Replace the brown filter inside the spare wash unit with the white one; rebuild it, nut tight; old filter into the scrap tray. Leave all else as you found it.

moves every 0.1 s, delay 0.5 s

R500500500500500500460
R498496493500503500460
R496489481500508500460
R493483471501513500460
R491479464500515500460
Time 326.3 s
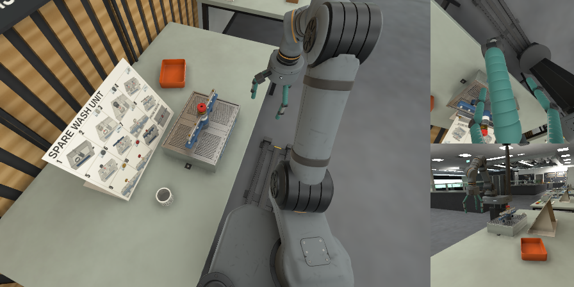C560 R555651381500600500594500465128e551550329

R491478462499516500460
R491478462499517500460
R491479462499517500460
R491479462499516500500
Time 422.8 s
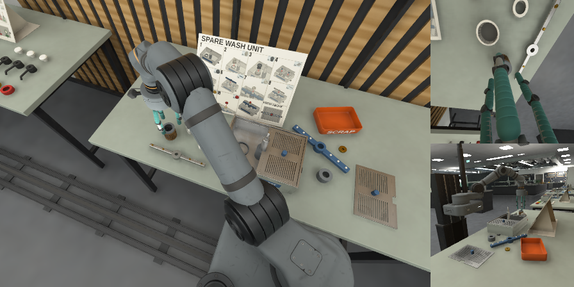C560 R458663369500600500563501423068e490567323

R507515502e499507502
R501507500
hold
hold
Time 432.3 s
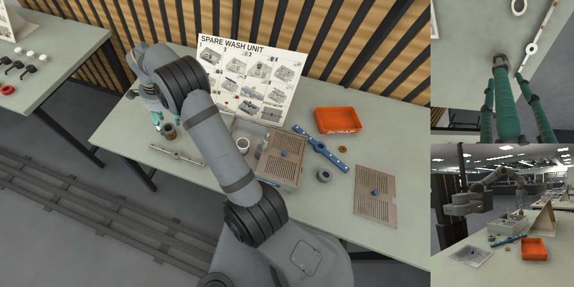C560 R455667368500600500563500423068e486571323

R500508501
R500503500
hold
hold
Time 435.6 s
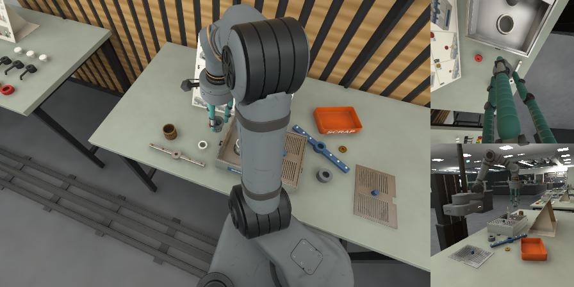C560 R512646354499600501563501423049e520542304

R504517499
R500508501
hold
R500499500
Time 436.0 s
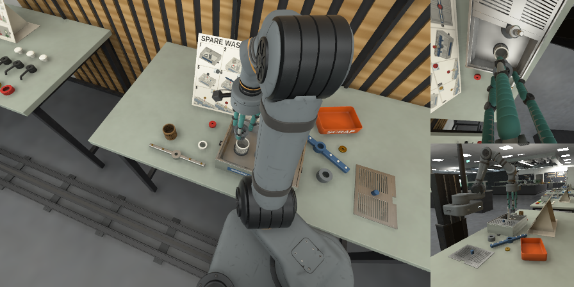C560 R527651350499600500563501423049e528540304

hold
R499505500
R499513499
R499515499
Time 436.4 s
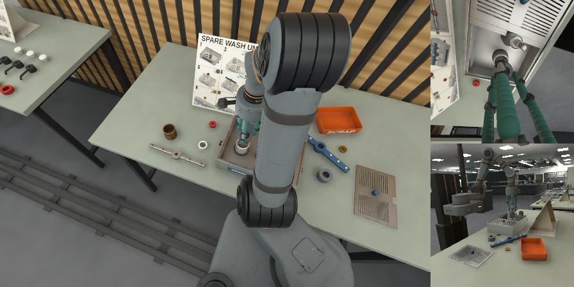C560 R529656350500600500563500423049e528542307

R500510500
R500506500
R500504500
R500503500
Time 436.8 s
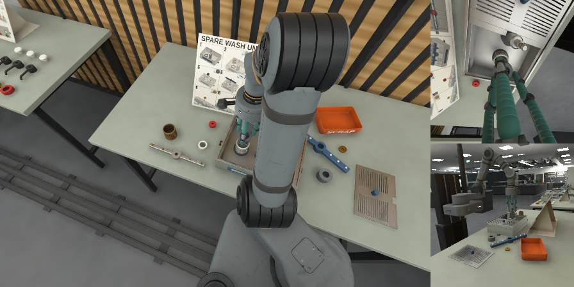C560 R529660350500600500563500423049e528542309

hold
hold
hold
R500510500
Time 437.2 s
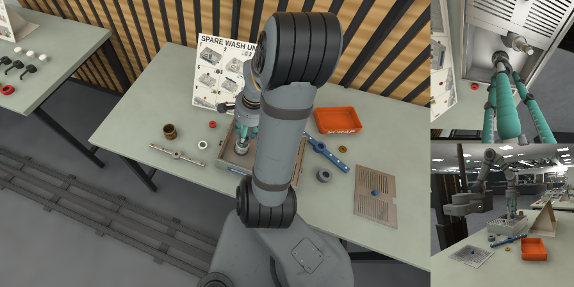C560 R528662350500600500563500422049e528544311

R500520500
R500519501
R500513500
R500506499
hold
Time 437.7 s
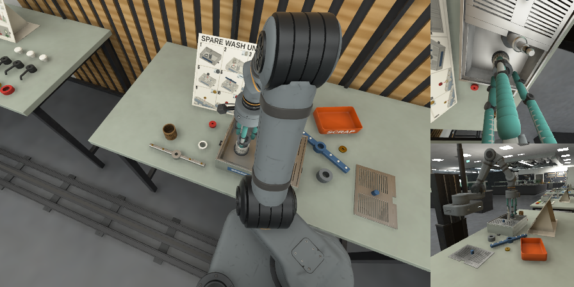C560 R529663350500600500563500422049e528544312

hold
R500502500499500500519
R500501500
hold
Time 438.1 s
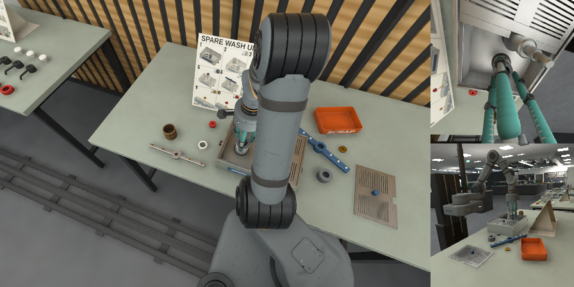C560 R529670350500600500563500423049e528547316

hold
hold
hold
R500497500
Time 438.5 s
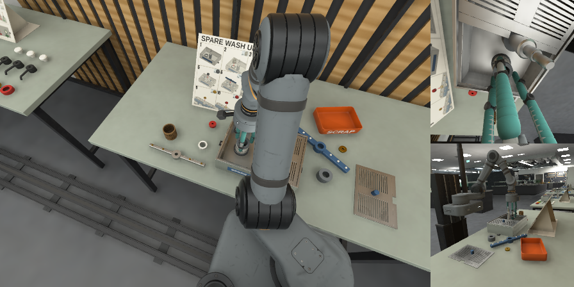C560 R529670349500600499563500423058e528547317

R500484500
R500469500
R500458499
R503453499
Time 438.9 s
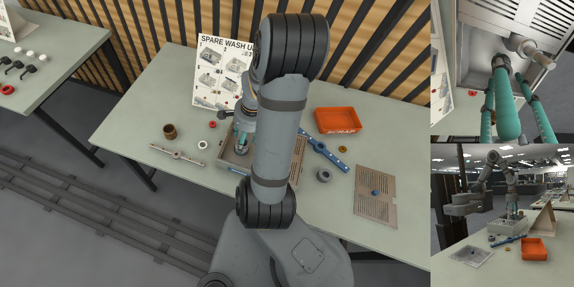C560 R529670349500600499563500422068e528547317

R511450496e503487467
R520452492
R531460487
R542468485
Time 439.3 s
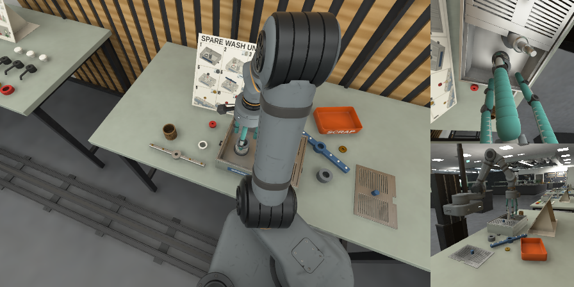C560 R529655350500600500563500423068e528542308

R548478483
R552485481
R553493479
R554497479
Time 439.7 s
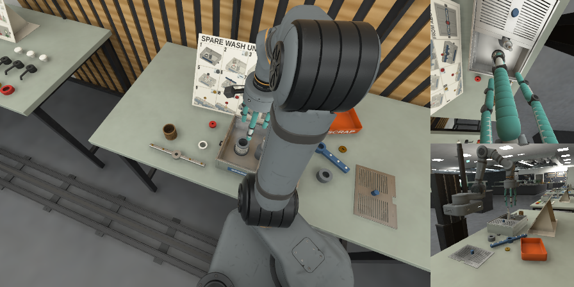C560 R537638347500600501563501423068e532537294

R553501480
R553505479
R552508480
R552510480
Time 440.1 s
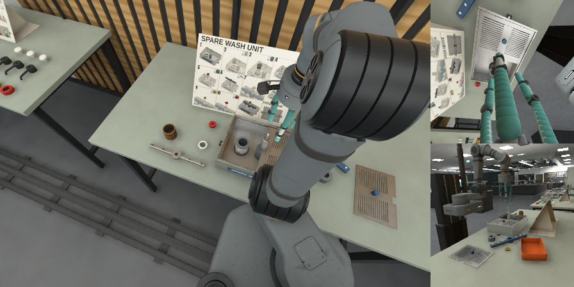C560 R558631339499600501563501423068e539536287

R552512480
R551514481
R550516481
R550518481
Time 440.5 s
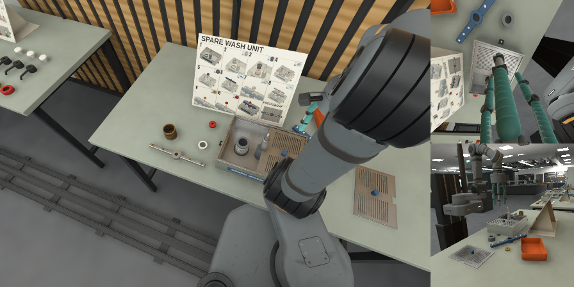C560 R584633329499600500563501423068e547536287

R550520481
R548522482
R546525483
R545527484
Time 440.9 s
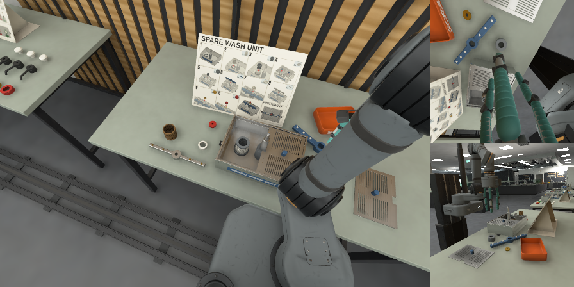C560 R603639322499600500563501423068e562536291

R544531484
R542534485
R536539487
R529542490
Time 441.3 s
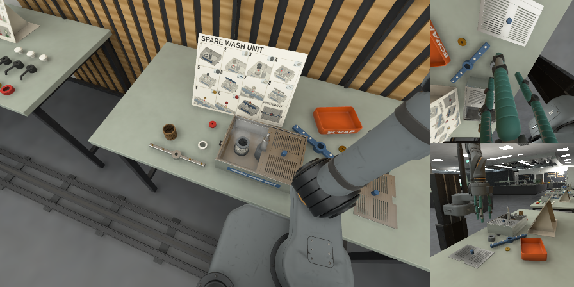C560 R626650313498600500563501423068e582539294

R519537494e528522503
R510528498
R502515500
R500504501
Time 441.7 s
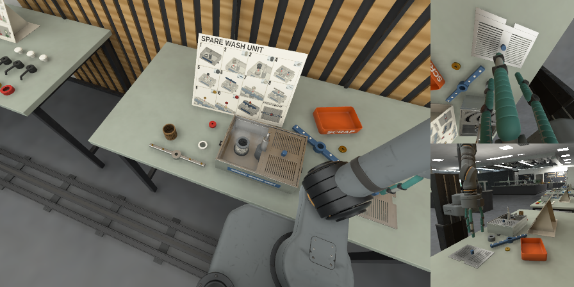C560 R643666306498600500563501423068e604547295

hold
hold
R500508501500500499468
R501516500
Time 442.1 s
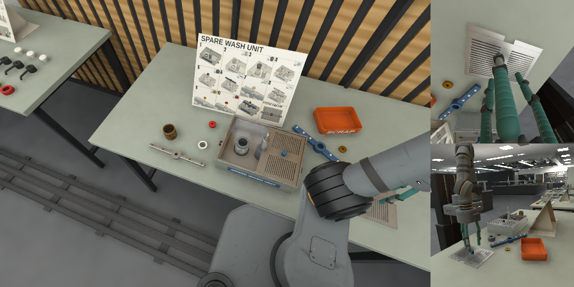C560 R647676305499600500563501423068e614555296

R501518500
R501515500
R500509500
hold
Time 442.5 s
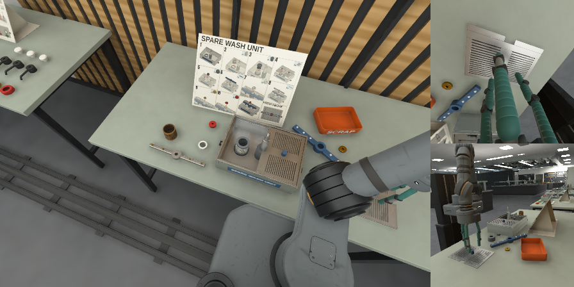C560 R647677305500600500563500423068e614555297

hold
hold
R500500500500500500464
hold
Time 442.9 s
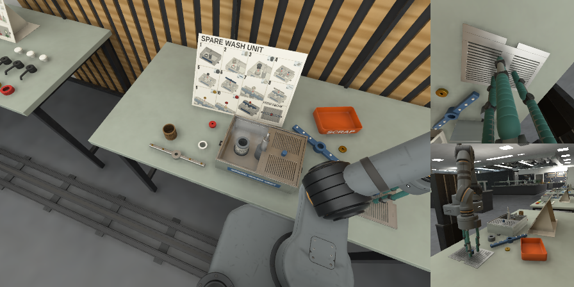C560 R647684305500600500563500423036e618559297

hold
hold
hold
hold
hold
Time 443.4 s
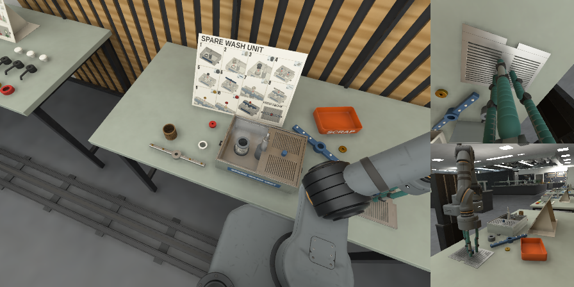C560 R647684305500600500563500423034e618559297

hold
R500493500
R499480501
R494466502
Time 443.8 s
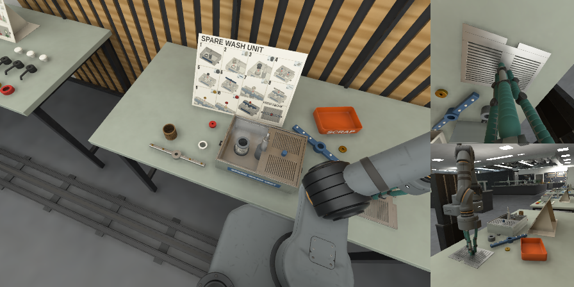C560 R647684305500600500563500423017e618559297

R486455505
R476454509
R468459512
R462465514
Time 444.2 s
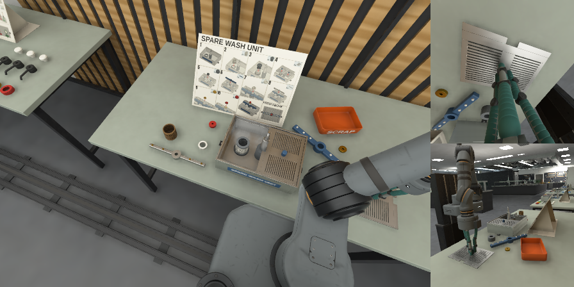C560 R647680305500600500563500422017e615557297

R458469516
R455473517
R453477518
R452480518
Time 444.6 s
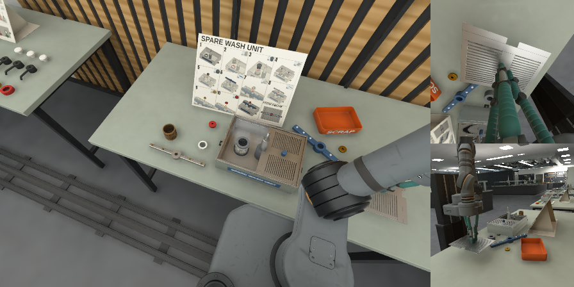C560 R638661308501600500563500423017e598545296

R451481519
R451483519
R450485519500500501500
R450487519
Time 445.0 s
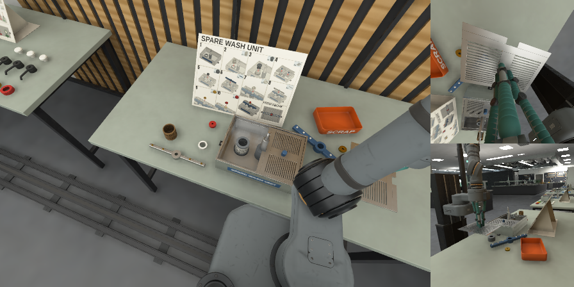C560 R619649316501600500563499422017e577539295

R451488519
R450489519
R450491519
R450492519
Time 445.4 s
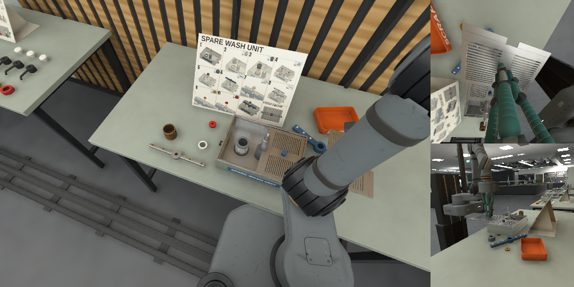C560 R601643323501600500563499422017e559536292

R450493519501501501500
R449494520
R450496519
R449498519
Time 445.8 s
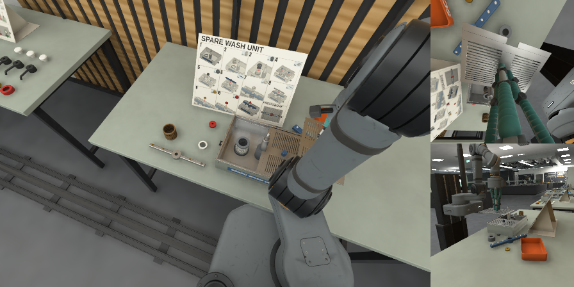C560 R579638331501600499563499422017e546536289

R450499519
R450501519
R450503520
R450506520
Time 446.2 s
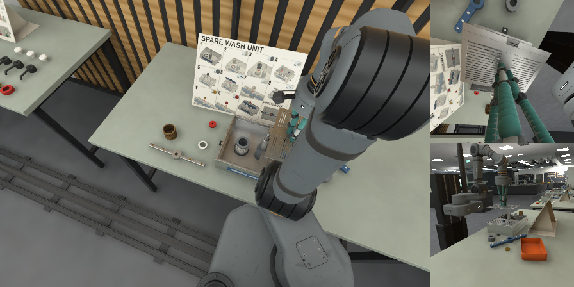C560 R557635339501600500562499422017e538536289

R451510519
R458518516
R470527512
R491533504e490509516
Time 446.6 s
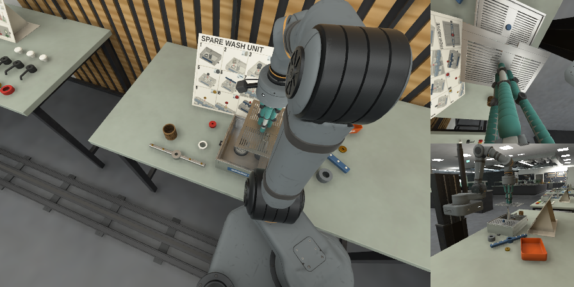C560 R535635347501600499562499422017e531537295

R515536495e501506512
R531533489e511503509
R537526487e516502507
R530519489
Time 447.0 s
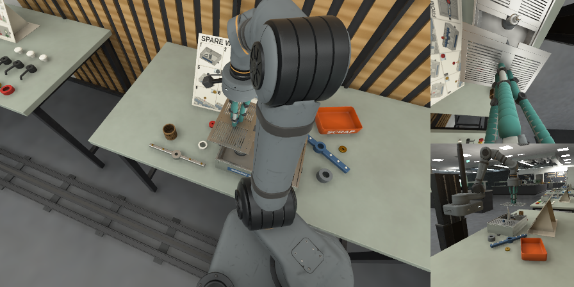C560 R516642354501600499562499422017e522541304

R517516493
R507511497
hold
hold
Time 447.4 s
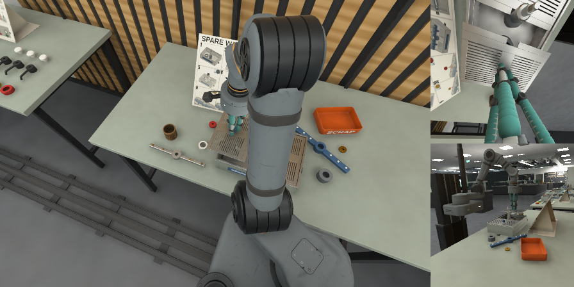C560 R524658351500600500562500422017e525543309

hold
hold
R500501500
R500502500500499500500
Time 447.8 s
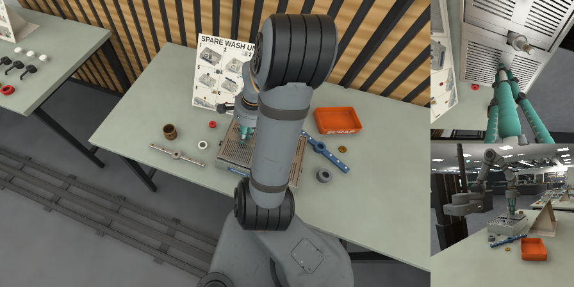C560 R529663350500600500562500422017e527544311

R500503500
R500504500500499500500
R499503500
R499502500
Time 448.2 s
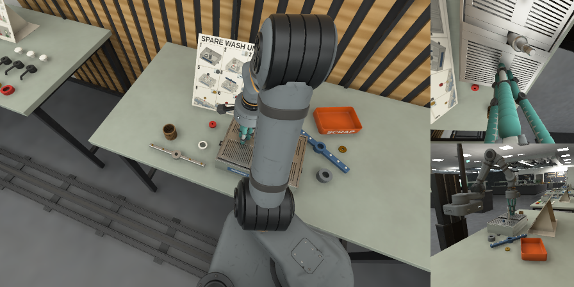C560 R528663350500600500562500422017e527544311

R499501500
R499502500
R500503500
R501503500
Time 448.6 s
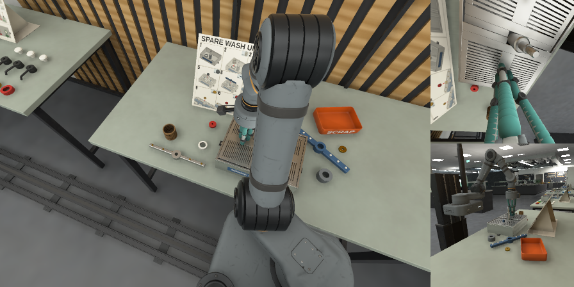C560 R528665350500600500563500423017e527545312

hold
hold
R500501500500500500540
R500501500500500500540
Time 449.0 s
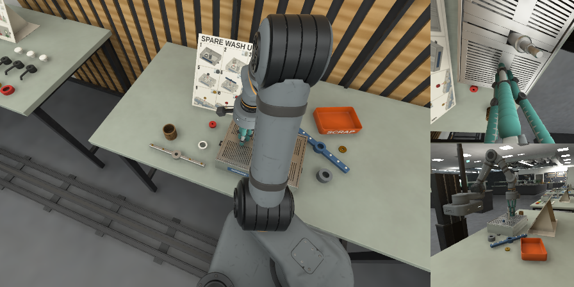C560 R528666350500600500564500423017e527546313

R500500500500500500540
R500499499500500500540
R500499500500500500533
R500500500
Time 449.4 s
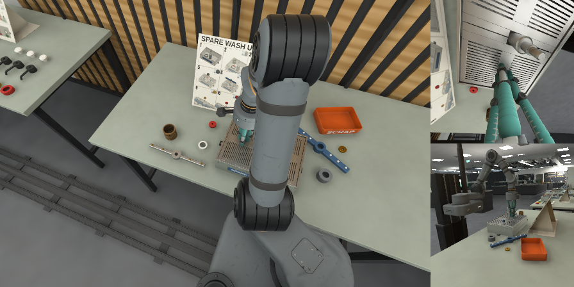C560 R528667350500600500563500423019e527546314

hold
hold
R500497500
R500485500
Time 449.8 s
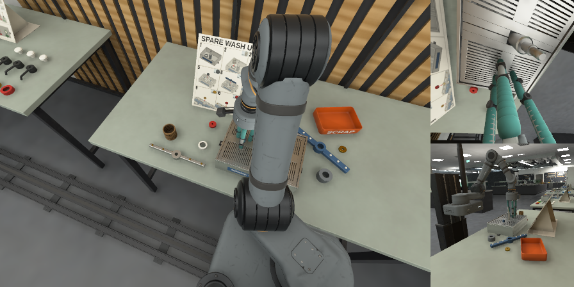C560 R528667350500600500563500423051e527546314

R500470500
R502458499
R505452497
R514454494
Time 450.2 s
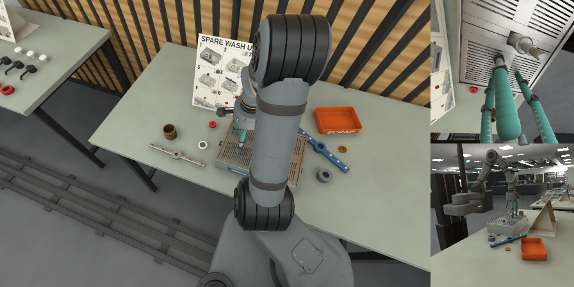C560 R528667350500600500563500423066e527546314

R524459491
R537471487
R546485483
R551499481
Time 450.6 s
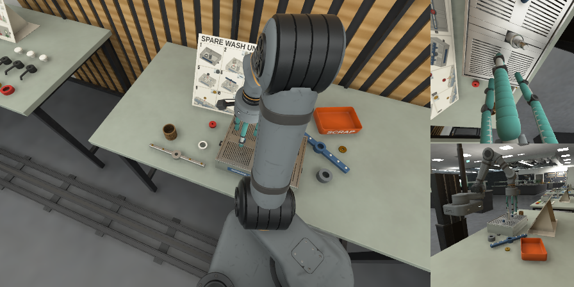C560 R529652350500600500564500423066e528540302

R551509481
R550516481
R548519482
R546522482
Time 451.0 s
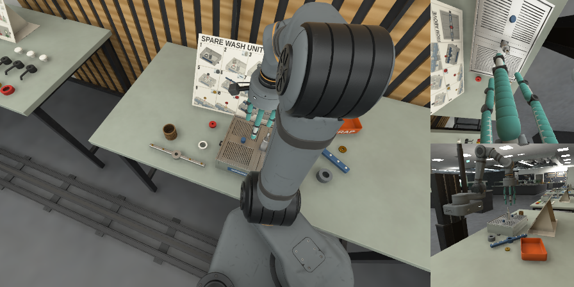C560 R541637345500600501564501423066e534536291

R545525483
R544527484
R543528484
R542530484
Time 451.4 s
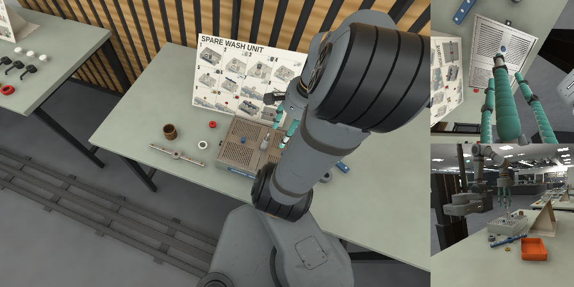C560 R562641337499600500564501423066e543536292

R541532485e538512517
R539534485e539517516
R534534487
R525529491
